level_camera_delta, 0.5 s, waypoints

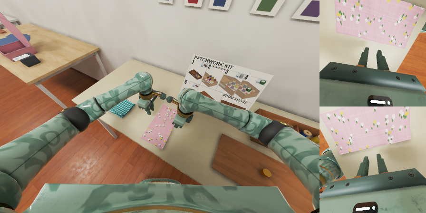R 95 509 272, -9 99 5, 48 0 88, 24. L -53 508 354, 8 99 -6, -48 -1 -88, 24. Base. Head 1 53. Camera 595, 0 80 60, 100 0 0

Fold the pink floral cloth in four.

R497507502500500500540 L504507498500500500540 B500500500
